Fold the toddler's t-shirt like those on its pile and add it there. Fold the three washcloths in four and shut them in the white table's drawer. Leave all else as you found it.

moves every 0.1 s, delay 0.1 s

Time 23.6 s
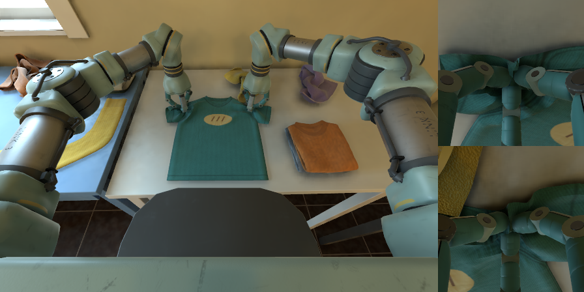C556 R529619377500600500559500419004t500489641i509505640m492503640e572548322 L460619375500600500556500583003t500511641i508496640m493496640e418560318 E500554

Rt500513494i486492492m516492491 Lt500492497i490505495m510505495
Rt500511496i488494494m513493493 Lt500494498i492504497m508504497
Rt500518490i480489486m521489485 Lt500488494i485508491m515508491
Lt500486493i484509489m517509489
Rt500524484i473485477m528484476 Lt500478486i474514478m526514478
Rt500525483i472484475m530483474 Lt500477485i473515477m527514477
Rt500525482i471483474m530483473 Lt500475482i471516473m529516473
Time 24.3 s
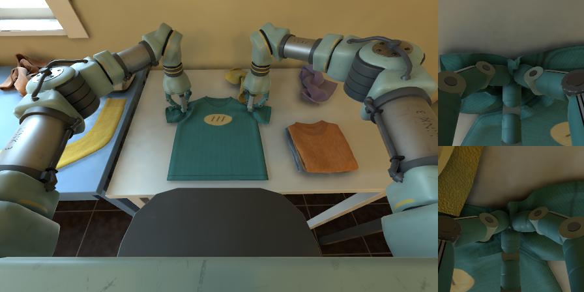C556 R529619377500600500559500419003t500490643i508505642m493504642e572548322 L460619375500600500556500583002t500511643i507496642m493497642e418560319 E500554

Rt500525482m530483472 Lt500475482i470517473m530516473
Li470517472m530517472
Lt500475482
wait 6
R500496498 L500496498
R499493497 L500493497
R498488496 L501488497
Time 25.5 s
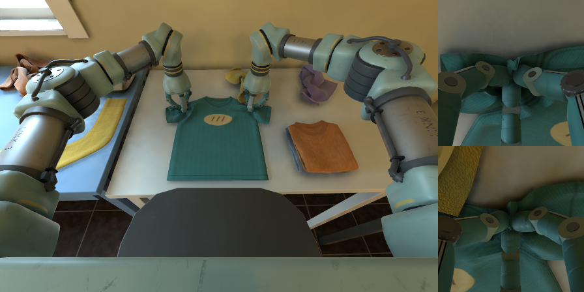C556 R529619377500600500559500419003t500490643i508505642m493504642e572548322 L460619375500600500556500583002t500510643i507496642m493496642e418560319 E500554

R497484495 L501484496
R496480495 L501480496
R496477495 L501477495
R495474495501499500500 L501474496501500500500
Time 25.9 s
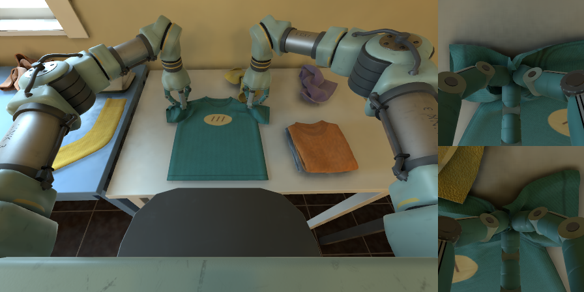C556 R527614376500600500559500419003t500490643i508504642m493504642e572545322 L461614374500600500556500583001t500510643i507496642m493496642e417557318 E500554

R494472495 L500472496
R493468496503500500500 L498469497503500500500
R491466496505500500500 L496465497505500500500
R490462497506500500500 L492462497506500500500
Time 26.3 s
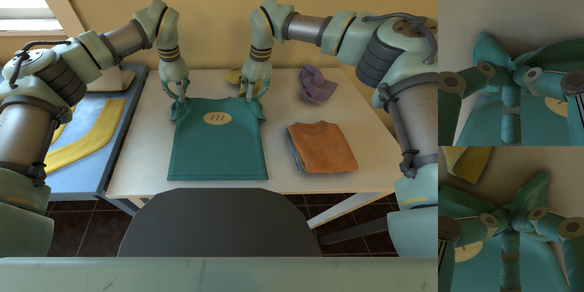C556 R525604375500600502559501419003t500490643i508504642m493504642e572539321 L460604373500600502556498583001t500510643i507496642m493497642e415552318 E500554

R489460497506500500500 L489459497506500500500
R489457497506500500500 L487457497506500500500
R487456497506500500500 L486456497506500500500
R488456497506500501500 L486456497506500500500e489480493
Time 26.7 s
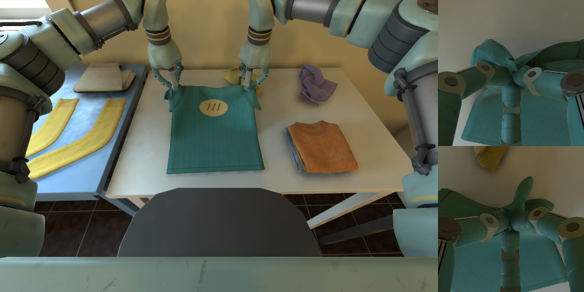C556 R522591374500600509559507420003t500490643i508504642m493504642e572531320 L457591373500600509556492583001t500510643i507496642m493497642e411544316 E500554

R488456497506500501500 L486456497506500500500
R488457498507500500500 L487457498507500500500
R488458499508500500500 L488458499508500500500
R488459502509500500500 L488459502509500500500
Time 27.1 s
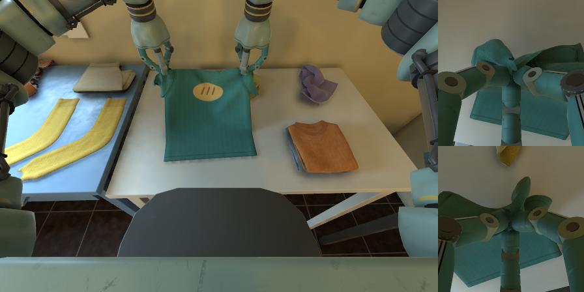C556 R517576374500599517559514421003t500490643i508504642m493504642e571523317 L452576373500599517556486582001t500510643i507496642m493497642e406536313 E500554

R488459505509500500500 L488459506509500500500
R488459510510500500500 L488459510509500500500
R488459512510500500500 L488459513510500500500
R490460515510500500500 L489460515510500501500
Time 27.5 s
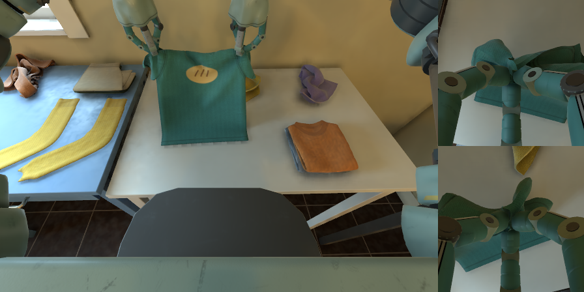C556 R513562377500596528559522423003t500490643i508504642m493503642e567515315 L448562376500596527556477580001t500510643i507496642m493497642e403529310 E500554

R491461516510500500500 L490461516510500501500
R494463517511500500500 L493463516510500501500
R496466517511500500500 L496466517511500500500
R498469517510500500500 L498468517510500500500
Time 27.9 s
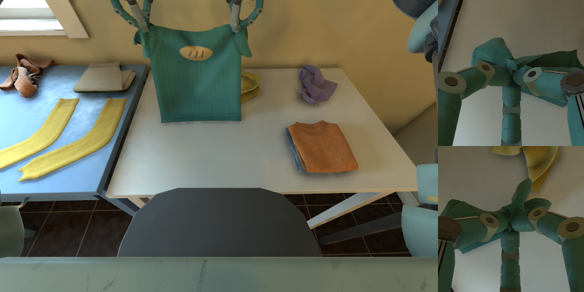C556 R510549383499592539559532426003t500490643i508504642m493503642e562509313 L444549382499592539556468577001t500510643i507496642m493497642e404522308 E500554

R499471518509500500500 L500471518510500500500
R500473519510500501500 L501473519509500500500
R501475520510500501500 L501475520510500500500
R501478519509500500500 L501477519509500500500
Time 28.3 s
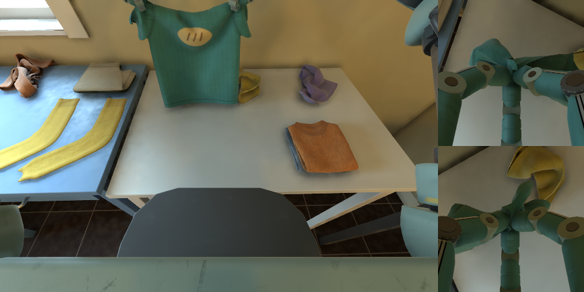C556 R509540390499587549559540430002t500490643i508504642m493503642e557506312 L444540389499587549556460573001t500510643i507496642m493497642e407518308 E500554

R502480517508500500500 L501479517508500500500
R501484513506500500500 L501483513506500500500
R501488509505500500500 L500488509505500500500
R501492504 L501492504
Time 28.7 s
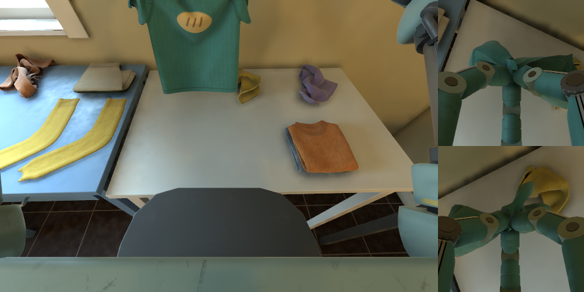C556 R509533397499583556559546433002t500490643i508504642m493503642e554505312 L443533395499583556556454569001t500510643i507496642m493497642e411516309 E500554

hold
hold
hold
hold
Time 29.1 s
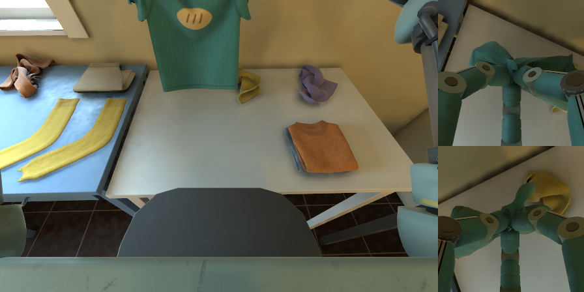C556 R509532398499582558559547434002t500490643i508504642m493503642e553505311 L444532396499582558556453568001t500510643i507496642m493497642e411516309 E500554

hold
hold
R502499498
hold
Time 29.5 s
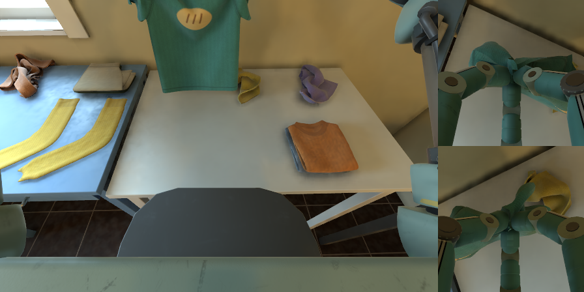C556 R509532398499582558559547434002t500490643i508504642m493503642e553505311 L444532396499582558556453568001t500510643i507496642m493497642e411516309 E500554

hold
hold
hold
R501499498
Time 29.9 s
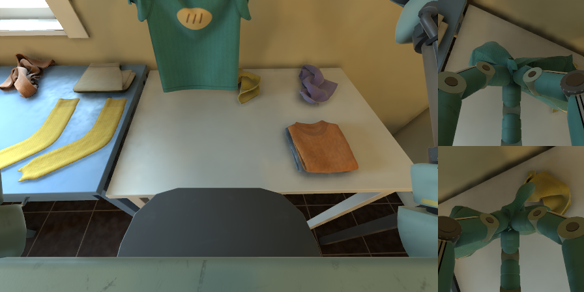C556 R509532398499582558559547434002t500490643i508504642m493503642e553505311 L444532396499582558556453568001t500510643i507496642m493497642e411516309 E500554

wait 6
R500503497 L500502497
R500507495 L500506496
R499513493 L498513494e493514504
R498517492 L498517492
R498520489e513513506 L497520489
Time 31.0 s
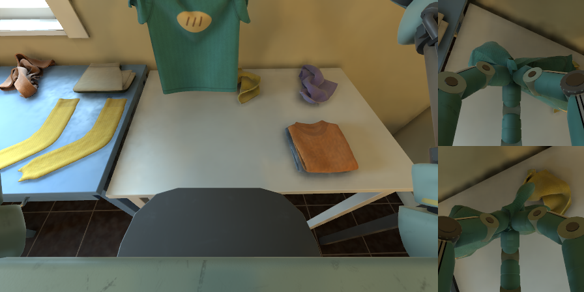C556 R509534397499582558559547434002t500490643i508504642m493503642e555506312 L443534396499582558556453568001t500510643i507496642m493497642e409518309 E500554

R497521485 L497520485
R499518478 L498518479
R499515473 L499514473
R500513470 L499512470
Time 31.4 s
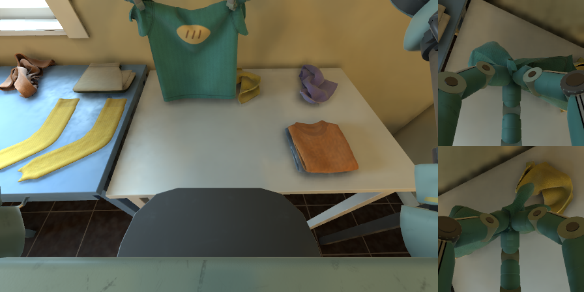C556 R508542393499582558559547434002t500490643i508504642m493503642e561508313 L442541391499582558556453568001t500510643i507496642m493497642e403524308 E500554

R500512470 L500513470
R500514471 L500514472
R501516473 L501516474
R501518475 L501517475
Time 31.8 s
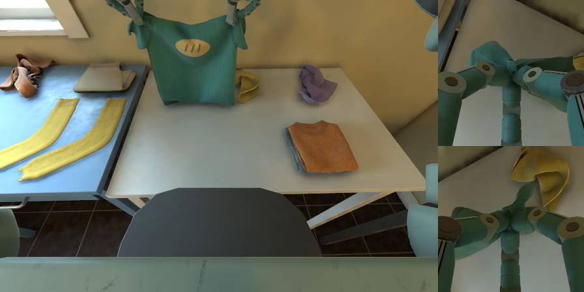C556 R507547383499581558559547434002t500490643i508504642m493503642e568508312 L442547382499582558556452568001t500510643i507496642m493497642e395527305 E500554

R501519475 L501518475
R501519476 L501519475
R501520476499500500500 L501519476
R501520476 L501520476
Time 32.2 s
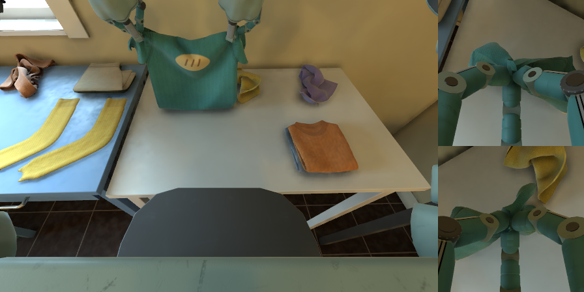C556 R508553375499582558559547434002t500490643i508504642m493503642e572510312 L442553374499582558556452568001t500510643i507496642m493497642e389530302 E500554

R501521476 L501520477
R502520476 L501520477
R501521477 L501520477
R501519479 L501519478
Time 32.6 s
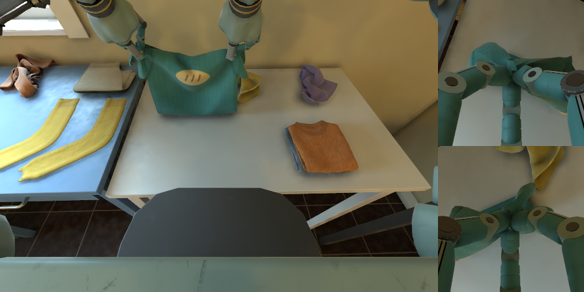C556 R508561367499582557559547434002t500490643i508504642m493503642e576512312 L442560366499582558556452568001t500510643i507496642m493497642e385535299 E500554

R501517481 L501516480
R501512484 L501513485
R501508488 L501508489
R501504492 L501504493
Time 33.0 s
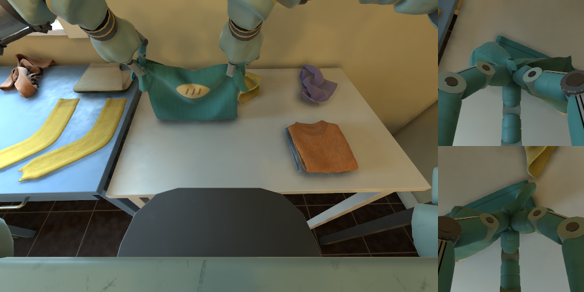C556 R508567361499582557559547434002t500490643i508504642m493503642e577514313 L442567359499582558556453568001t500510643i507496642m493497642e382538297 E500554

hold
hold
R501499499
hold
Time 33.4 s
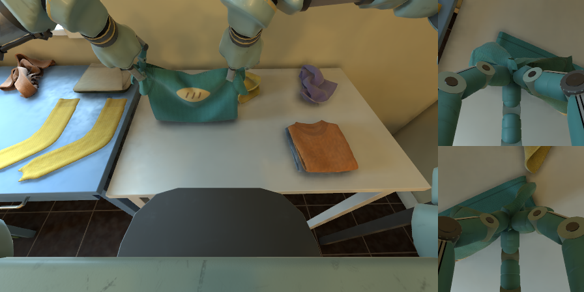C556 R508568359499582557559547434002t500490643i508504642m493503642e578514313 L442568358499582558556453568001t500510643i507496642m493497642e381539297 E500554

hold
hold
hold
R500498500
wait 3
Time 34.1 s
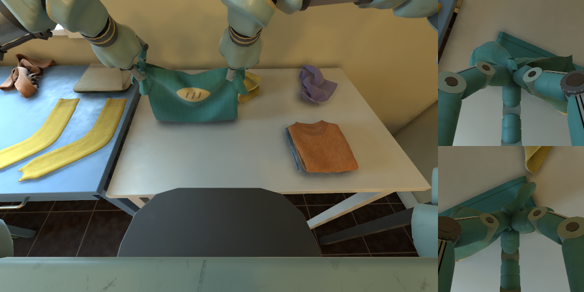C556 R508568359499582557559547434002t500490643i508504642m493503642e577514313 L442568358499582557556453568001t500510643i507496642m493497642e381539297 E500554

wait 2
L502499499
R502499500 L502499500 B499501500
R503499501 L503499502 B498502500
R505499503 L504498503 B496503500
R506498504 L505498505 B494504500
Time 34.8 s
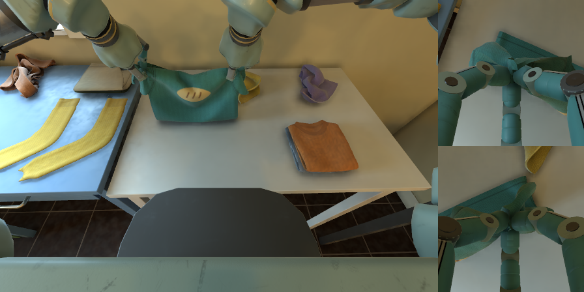C556 R508568360499582557559547434002t500490643i508504642m493503642e577515312 L443568358499582557556453568001t500510643i507496642m493497642e381539297 E500554

R507498506 L507498506 B493505500
R508498508 L508498508 B492507501
R509499510 L510499510 B491508501
R510499511 L510499512 B490508500
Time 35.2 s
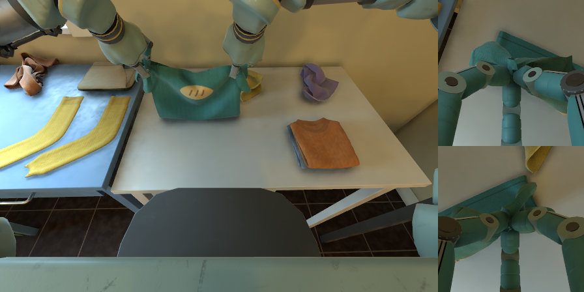C555 R513566365500582557557547433002t500490643i508504642m493503642e580513313 L447566365501582557558453567001t500510643i507496642m493497642e385536305 E500554

R511499512 L511499512 B489508500
R513499513 L513498513 B488509501
R513499513 L513498513 B487510501
R513498514 L513498514 B487510500
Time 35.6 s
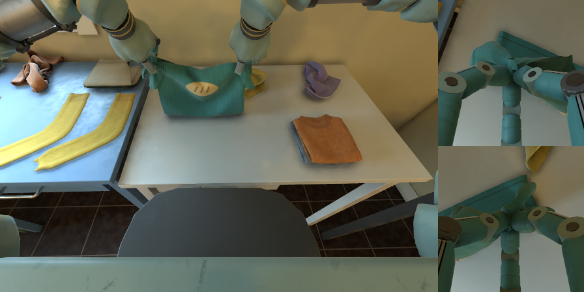C555 R518568370500582557558547433002t500490643i508504642m493503642e584516314 L452568370500582557557453567001t500510643i507496642m493497642e391538308 E500554

R513498515 L512499515 B487511500
R514499515 L513499515 B487511501
R513499515 L513499515 B487510501
R513499514501501500500 L513498514 B487509500
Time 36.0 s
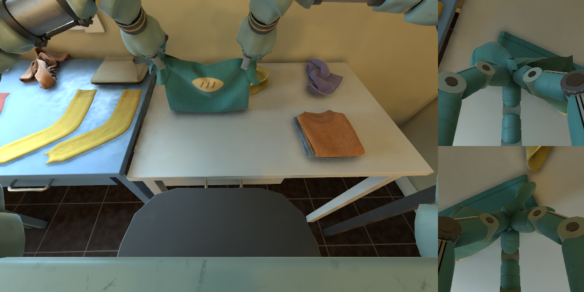C554 R522568374500582557558547433002t500490643i508504642m493503642e587517313 L456568374500582557557453567001t500510643i507496642m493497642e395537310 E500554

R513498513 L514498514 B488509500
R513498513 L513498513e517506511 B489509500
R511498512 L511498513e516506510 B490509501
R510499512 L510499511e514503508 B490508501
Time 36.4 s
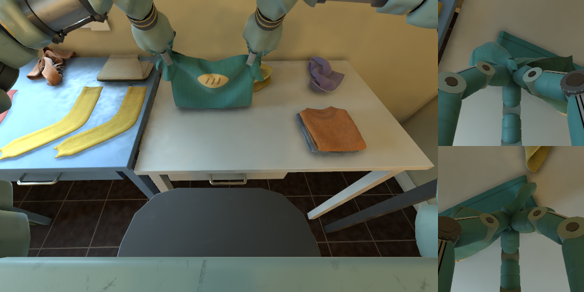C554 R528567380500582557557547433002t500490643i508504642m493503642e590518313 L462567380500582557557453567001t500510643i507496642m493497642e403537314 E500554

R508499510 L508499510e513501507 B491507500
R508498508 L508498507 B492506500
R508498506 L507498506 B494505500
R506499504 L506499505 B496503500
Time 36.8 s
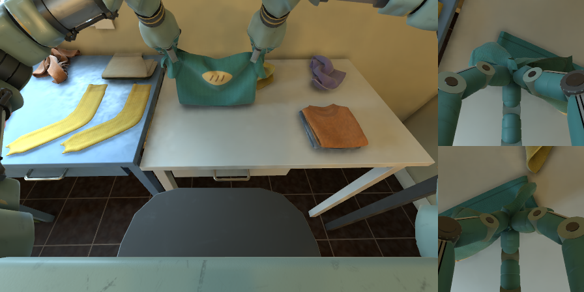C554 R528567384501582558557547433002t500490643i508504642m493503642e589519313 L463567384501582557557453567001t500510643i507496642m493497642e404537317 E500554

R504499503 L504499504 B497502500
hold
R501499500
hold
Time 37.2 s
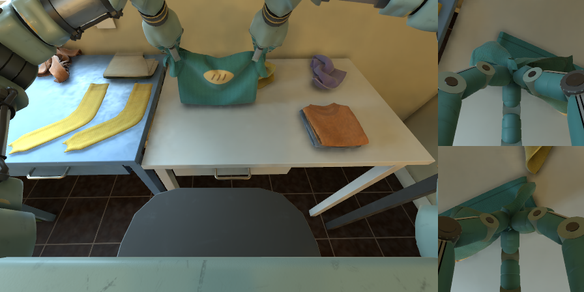C554 R530567385501582557557547433002t500490643i508504642m493503642e589520313 L464567386501582557558453567001t500510643i507496642m493497642e406538317 E500554

hold
hold
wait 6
R500501496 L500501496
R501504493 L500504493e498500499
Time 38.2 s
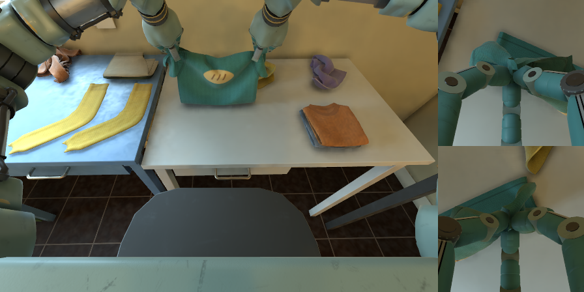C554 R530568385501582558557547433002t500490643i508504642m493503642e589520313 L464567386501582557558453567001t500510643i507496642m493497642e406537317 E500554

R501509489 L500509489e496499498
R501512486 L499512486e493502497
R501516482 L499516482
R501518480 L499518480
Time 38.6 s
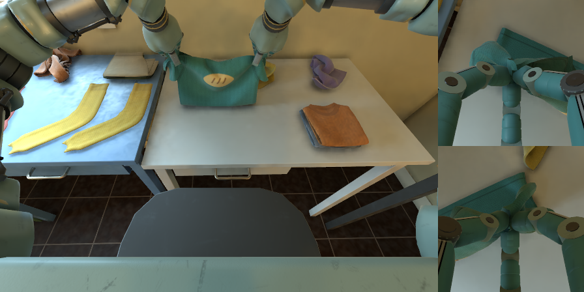C554 R530570382501582558557547433002t500490643i508504642m493503642e590521312 L464570383500582558558453567001t500510643i507496642m493497642e404537316 E500554

R502520478 L499520479
R502520478 L499521478
R502521478 L499521478
R501520478 L499521478
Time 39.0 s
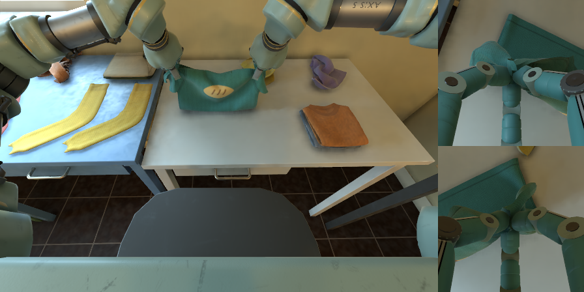C555 R531579380500582558557547433002t500490643i508504642m493503642e595525316 L465579380500582558557453567001t500510643i507496642m493497642e401542319 E500554

R501520478 L499520478
R500520478 L499520478e493506496
R501521478 L499520478e493503496
R501520477 L500520477
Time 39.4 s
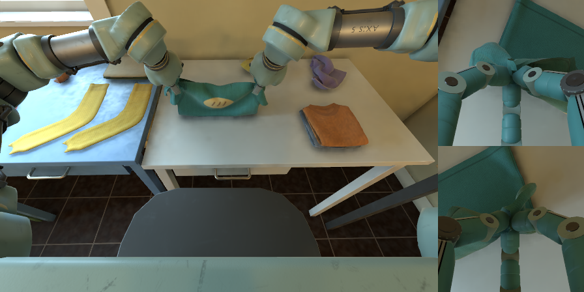C555 R532586373500582558557547433002t500490643i508504642m493503642e597529316 L464586373500582558557453567001t500510643i507496642m493497642e398546318 E500554

R501519477 L500519477
R500520477 L500520477
R500520477499500500500 L500520478
R500520477 L500519478
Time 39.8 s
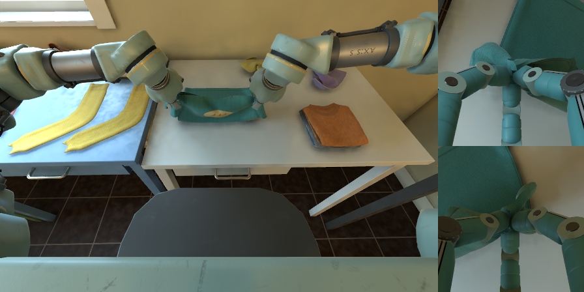C555 R532594366500582558557547433002t500490643i508504642m493503642e599532316 L464594366500582558557453567001t500510643i507496642m493497642e396548316 E500554

R500519477 L500520477
R500520477 L500519476e499506499
R500519477 L501519477e500502500
R500520477 L500520477e500502500
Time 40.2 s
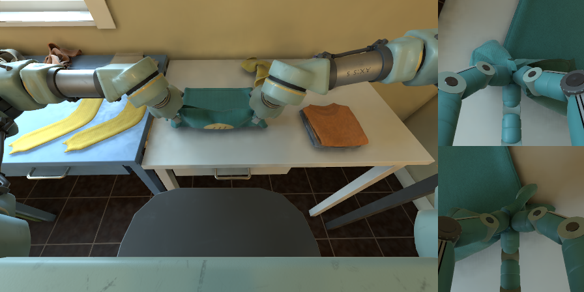C555 R532601358500582557557547433002t500490643i508504642m493503642e599536317 L464601358500582558557453567001t500510643i507496642m493497642e395551316 E500554

R500520478 L500520478e501504501
R500520478 L500520478e504498502
R500519480 L500518480e506487503
R500516482 L501516482e510478505
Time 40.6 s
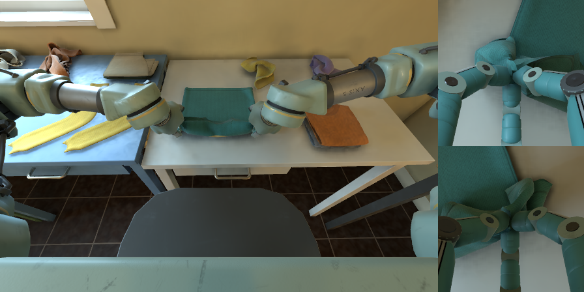C554 R530607341500582557557547433002t500490643i508504642m493503642e597538309 L463607341500582557557453567001t500510643i507496642m493497642e393550306 E500554

R501514486 L500514486e509480504
R500509489 L500509489e510482504
hold
L500501496
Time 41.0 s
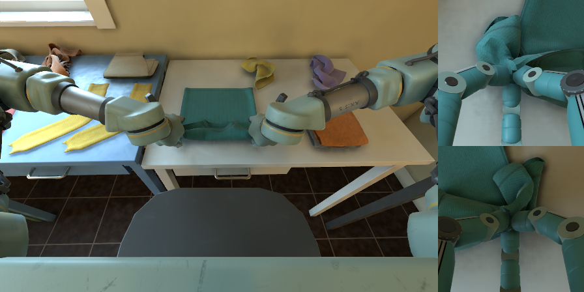C554 R530612336500582557557547433002t500490643i508504642m493503642e596541310 L463612336500582557557453567001t500510643i507496642m493497642e396543308 E500554

hold
R500499499
hold
hold
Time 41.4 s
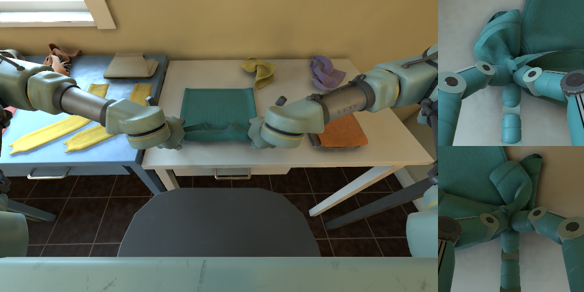C554 R532616342500582557557547432002t500490643i508504642m493503642e597545316 L464616343501582557557453567001t500510643i507496642m493497642e398545316 E500554

hold
hold
L499499499
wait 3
Rm530484473 Li471517473m529516473
Rt500516490i480489485m521489484 Lt500484490i480511484m520511484
Rt500496499i501501499m500501499 Lt500504499i501499499m499499499
Rt500482503i516510504m483511504 Lt500519503i517490504m483489504
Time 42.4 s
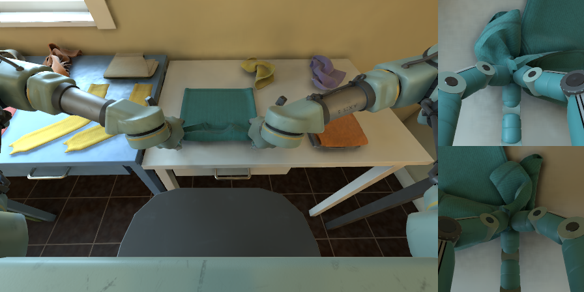C554 R532616343500582557557547432003t500490643i508504642m493503642e597545316 L464616343501582557557453567001t500510643i507496642m493497642e398545315 E500554

Rt500479503i519512505m480513505 Lt500521504i521487505m479487505
Rt500482503i519512505m480512504 Lt500518504i519488505m480488505
Rt500493501i509505502m491506502 Lt500506501i509495502m491495502
Rt500499500i502501500m498502500 Li502499500m498499500
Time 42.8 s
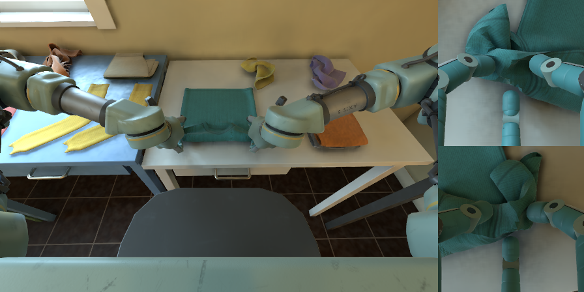C554 R532616343500582557557547432042t500470646i524514646m476514646e597545316 L464616343501582557557453567042t500530647i525486646m475486646e398545315 E500554

Rm501500500
Rt500501500
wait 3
R500496498t500498500i502501500m498501500 L500496499499500500500t500502500i502499500m498499500
R501493497498500500500 L499493498498500500500
R502488496496500500500 L498487497496500500500
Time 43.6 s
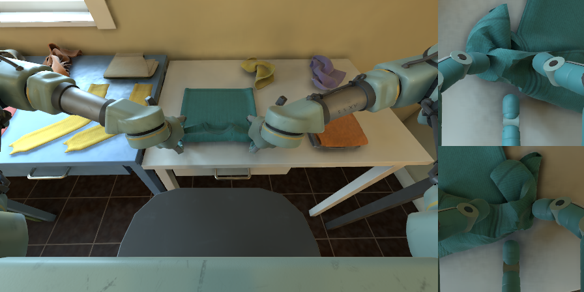C554 R532615342500582557557547432047t500468647i527516646m473516647e597545316 L464616343501582557558453567047t500532647i527484647m473484647e398545315 E500554

R503484496494500500500 L498484495494500500500
R503480495493500500500 L498480495493500500500
R504478496492500500500 L497478495492500500500
R505478497491502501500 L494477497491498500500
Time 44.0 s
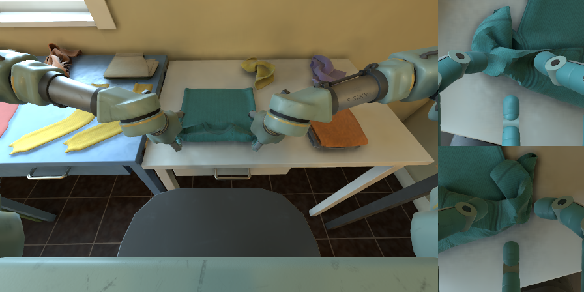C554 R533610341500586551557542429050t500467647i528516646m472517647e599541315 L463610341500586551558458570050t500533647i528484647m471484647e396541314 E500554

R508479500490505502500 L492478499490495499500
R510479501490507503500 L490480501489493498500
R512480503489508503500 L488481503489492497500
R514481503489508503500 L486481504489492497500
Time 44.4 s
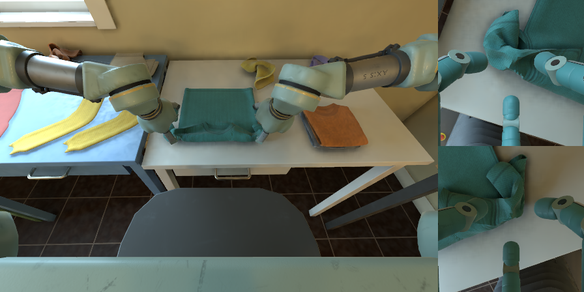C554 R535604341501591541552534422050t500467647i528516646m472517647e603537312 L460604341499591540553466578050t500533647i528484647m471484647e393536311 E500554

R515481504489508503500 L485481504490492497500
R517481504490508503500 L484481504490491497500
R517482505490508503500 L483481504490491497500
R517483504491508502500 L484483504491492497500
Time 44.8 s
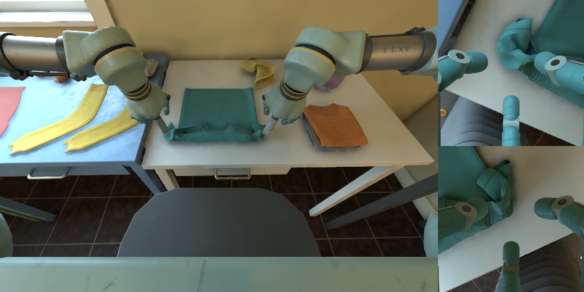C554 R541598342501596529543526413050t500467647i528516646m472517647e607535308 L455598343499596529543475586050t500533647i528484647m471484647e389534307 E500554

R514485504492507502500 L486485504492494498500
R511488502493506501500 L489488503493495498500
R508491502495504501500 L492491502495496499500
L496494500
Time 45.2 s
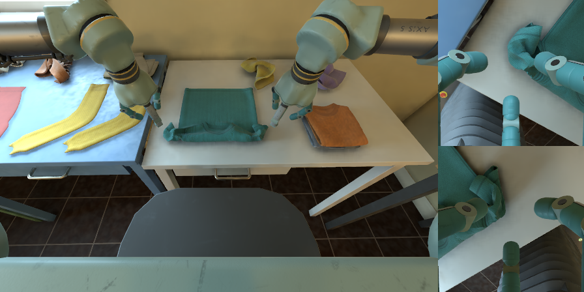C554 R545593343500598519535518408050t500467647i528516646m472517647e610533305 L450593344500598519536482592050t500533647i528484647m471484647e386532304 E500554

L499497499499499500500
R501498499 L500498499
hold
hold
R498500502499502500500t500496500i504502500m496502500 L503500502499499500500t500504500i504498500m497498500
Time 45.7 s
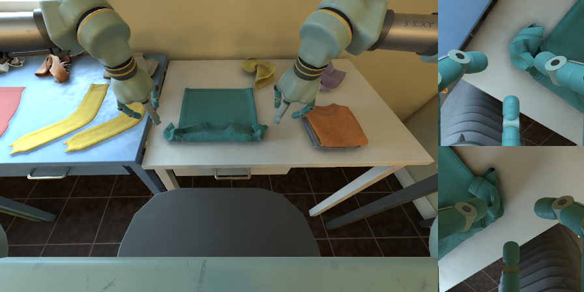C554 R546592344500598518534516407050t500467647i528516646m472517647e610532305 L450592344500598517535484592050t500533647i528484647m471484647e386532304 E500554

R495502506499503500500t500490500i509505500m491505500 L506502506499497500500t500510500i509495500m491495500
R491504512497505501500 L512504512498495500500m492495500
R488506517497507501500 L516506517497493499500
R484507522496509501500 L521507523496492499500
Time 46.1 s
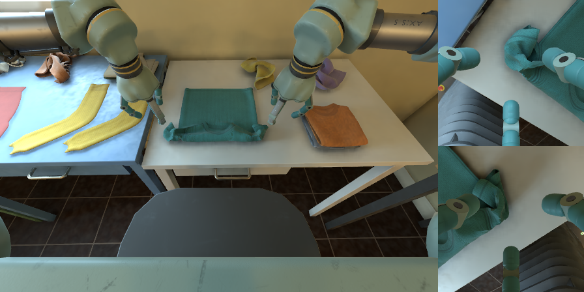C554 R544593347500599515530515406067t500458647i536520646m464521647e608533307 L452593347500599516531485594067t500542647i536479647m464480647e388532306 E500554

R482508526495510501500 L524507526495490499500
R481508528495511501500 L526508528495489499500
R481508528495511501500 L526509528495489499500
R481509527495511501500 L525509527495489499500
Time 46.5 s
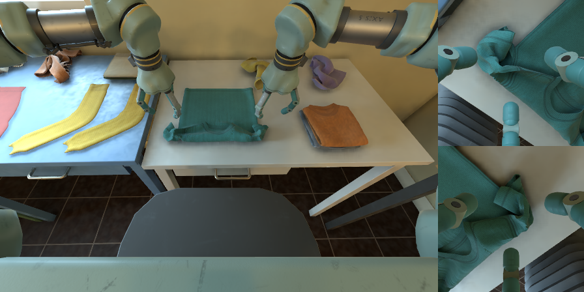C555 R538595358501600509519509402070t500457647i537521646m463522647e600533316 L460595358499600509519491598070t500543647i537479647m463479647e399532316 E500554

R481509525495511501500 L524510525495489499500
R482510523495511501500 L523510523495489499500
R482511521495511501500 L521511521495490499500
R483513518497508501500 L520512518497492499500
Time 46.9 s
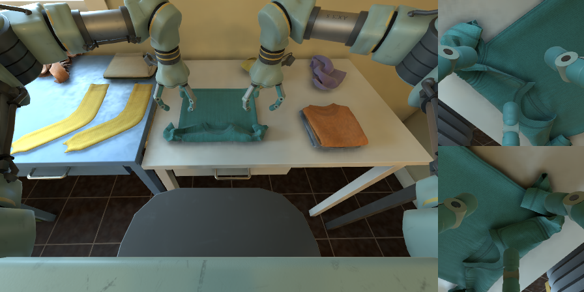C555 R532599367500600502506502400070t500457647i537521646m463522647e589536322 L469599367499600502506498600070t500543647i537479647m463479647e411535323 E500554

R483515516498505501500 L519515516498495499500
R483517514 L518517514
R483519513 L517519513
R485520511 L514520511
